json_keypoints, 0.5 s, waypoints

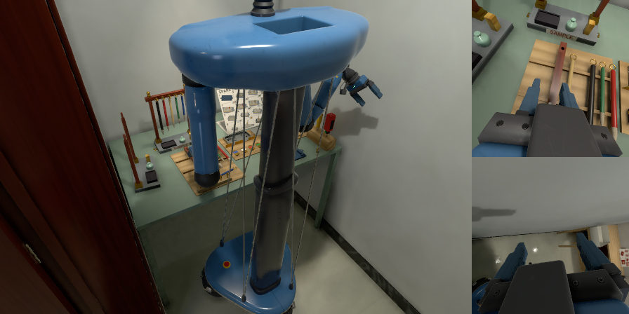R -3 -636 1222, -61 -47 -64, -71 -3 70, 94. L 412 160 918, 71 7 -70, 9 -100 -1, 38. Base. Camera -793 554 1851, 69 -38 -61, -49 -87 -1
{"right": {"points": [70.2, -580.0, 1299.2, 37.8, -634.3, 1182.4, -43.6, -637.7, 1262.1]}, "left": {"points": [327.3, 151.2, 1002.4, 415.0, 131.1, 917.8, 409.6, 189.0, 918.4]}, "base": [0.0, 0.0, 0.000]}

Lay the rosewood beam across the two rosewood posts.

{"right": {"points": [70.5, -580.2, 1299.0, 38.1, -634.5, 1182.2, -43.3, -637.9, 1262.0]}, "left": {"points": [337.7, 141.5, 973.8, 422.9, 114.2, 888.7, 421.5, 172.3, 888.5]}, "base": [0.1, -0.2, 0.000]}
